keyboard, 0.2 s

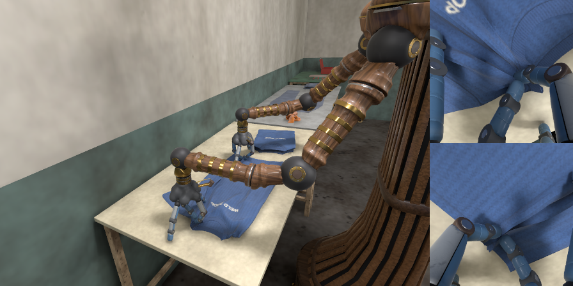R 136 677 1330, 0 100 0, -91 0 41, 2, tips 0 -13 173, 137 0 164, 0 9 171, -137 0 165. L -149 676 805, 0 100 0, 88 0 -47, 0, tips 0 40 174, 126 0 173, 1 33 156, -124 0 173. Base. Camera 1492, -2 39 92, 100 6 0

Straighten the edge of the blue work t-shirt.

R> d3 s1 x2 thumb 0 2 -2 index -5 0 3 middle 0 -4 -2 ring 5 0 3 L> d1 s1 thumb 0 -1 0 middle -1 -1 1 ring 2 0 1
